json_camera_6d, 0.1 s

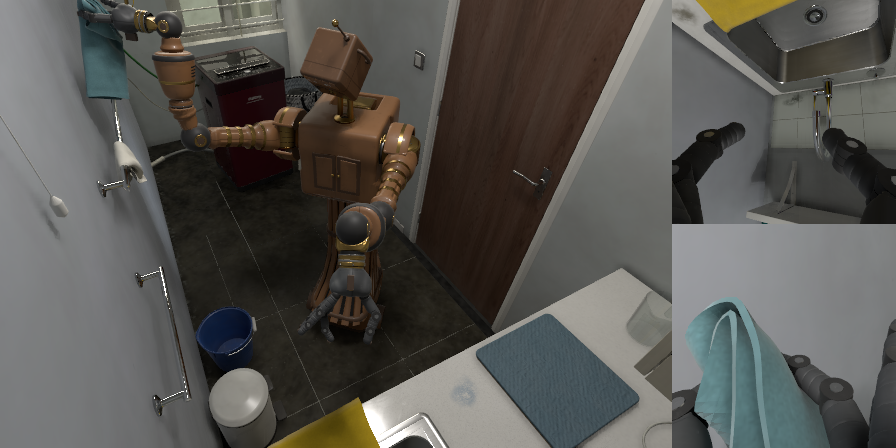R -722 -619 1127, -99 -15 -2, 8 -58 81, 5, tips 0 -29 143, 23 86 142, 0 -6 144, -23 86 142. L 28 241 831, -4 99 -10, 100 4 -5, 62, tips 0 41 145, 23 -103 129, 0 -39 147, -23 -101 131. Camera 1998, -1 -74 -67
{"right": {"position": [-0.722, -0.619, 1.127], "rotation": [0.135, -0.800, -0.584, 0.075, -0.579, 0.812], "gripper": 0.005, "thumb": [0.000, -0.029, 0.143], "index": [0.023, 0.086, 0.142], "middle": [0.000, -0.006, 0.144], "ring": [-0.023, 0.086, 0.142]}, "left": {"position": [0.028, 0.241, 0.831], "rotation": [0.049, 0.100, 0.994, 0.998, 0.036, -0.053], "gripper": 0.062, "thumb": [0.000, 0.041, 0.145], "index": [0.023, -0.103, 0.129], "middle": [0.000, -0.039, 0.147], "ring": [-0.023, -0.101, 0.131]}}

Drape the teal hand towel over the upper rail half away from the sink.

{"right": {"position": [-0.750, -0.657, 1.164], "rotation": [0.209, -0.798, -0.566, 0.187, -0.535, 0.824], "gripper": 0.000, "thumb": [0.000, -0.014, 0.139], "index": [0.023, 0.088, 0.140], "middle": [0.000, -0.030, 0.126], "ring": [-0.023, 0.088, 0.140]}, "left": {"position": [0.028, 0.241, 0.832], "rotation": [0.051, 0.100, 0.994, 0.998, 0.034, -0.054], "gripper": 0.062, "thumb": [0.000, 0.041, 0.146], "index": [0.023, -0.103, 0.129], "middle": [0.000, -0.039, 0.147], "ring": [-0.023, -0.103, 0.128]}}
